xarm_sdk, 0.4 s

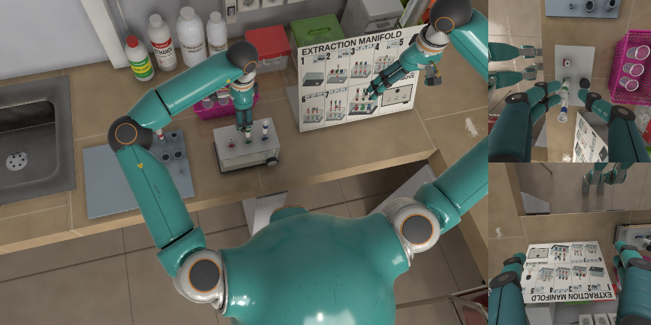R 386 -334 386, 0 1 -100, 0 100 1, 126, tips 0 -75 146, 12 74 147, -12 74 147. L 467 53 252, -6 4 -100, 100 0 -6, 24, tips 0 21 145, 12 -20 147, -12 -20 146. Base. Camera -47 169 1156, 38 -10 -92, -23 -97 1
right.set_servo_cartesian([386.0, -334.1, 386.2, 179.4, -0.1, 180.0])
right.set_gripper_position(850)
right.move_thumb(0.0, -74.9, 145.6)
right.move_index(11.5, 73.6, 146.7)
right.move_middle(-11.5, 73.6, 146.7)
left.set_servo_cartesian([466.6, 53.1, 251.8, -176.3, -2.1, 89.7])
left.set_gripper_position(160)
left.move_thumb(0.0, 20.6, 145.3)
left.move_index(11.5, -20.4, 146.7)
left.move_middle(-11.5, -20.1, 146.4)
base.move(0.0, 0.0, 0.0)

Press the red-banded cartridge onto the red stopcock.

right.set_servo_cartesian([386.0, -333.4, 386.1, 179.5, -0.1, 180.0])
left.set_servo_cartesian([506.1, 140.8, 257.2, -176.4, -1.7, 89.8])
left.set_gripper_position(163)
left.move_thumb(0.0, 20.8, 145.3)
left.move_index(11.5, -20.3, 146.8)
left.move_middle(-11.5, -20.0, 146.2)
